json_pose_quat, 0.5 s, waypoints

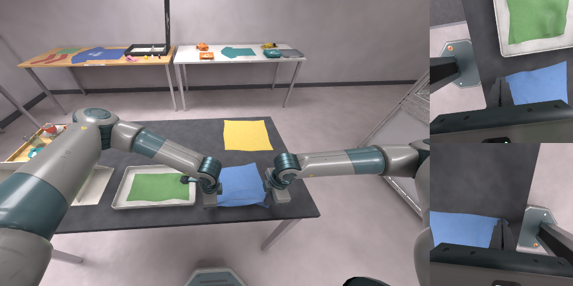R 421 -246 21, 1 0 -100, -100 -1 -1, 2. L 418 -1 21, 1 0 -100, 100 1 1, 3. Base. Camera 137 -6 685, 70 -3 -71, -5 -100 0
{"right": {"position": [0.421, -0.246, 0.021], "rotation": [0.004, -0.710, 0.704, -0.003], "gripper": 0.002}, "left": {"position": [0.418, -0.001, 0.021], "rotation": [0.005, 0.705, 0.709, 0.003], "gripper": 0.003}, "base": [0.000, 0.000, 0.000]}

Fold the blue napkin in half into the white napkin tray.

{"right": {"position": [0.403, -0.246, 0.022], "rotation": [-0.018, -0.710, 0.704, 0.017], "gripper": 0.003}, "left": {"position": [0.401, -0.001, 0.021], "rotation": [-0.018, 0.705, 0.709, -0.016]}}
